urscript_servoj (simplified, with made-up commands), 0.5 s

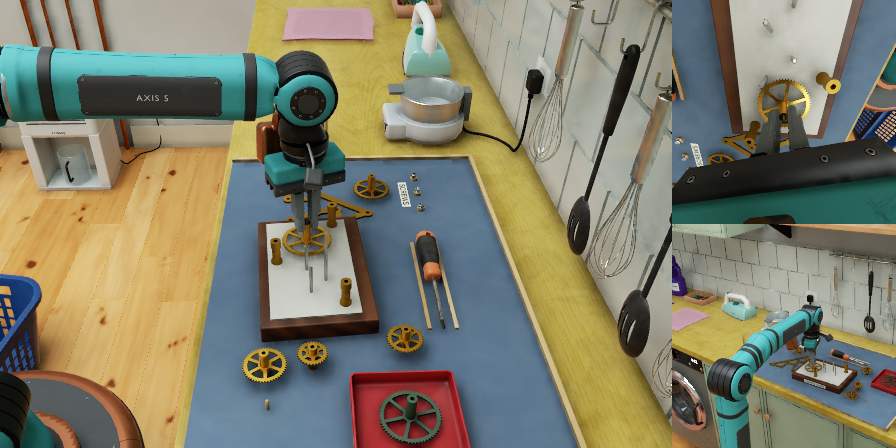R joints -9 -1 97 0 84 -103, 640 89 89, 0 0 -100, -93 -37 0, 11. Camera 654 -714 694, 3 79 -61, 100 -4 1
servoj([-0.1515, -0.0183, 1.6902, 0.0017, 1.4702, -1.7981])
rq_move(228)

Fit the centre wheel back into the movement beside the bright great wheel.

servoj([-0.1514, -0.0181, 1.6670, 0.0013, 1.4940, -1.8069])
rq_move(201)
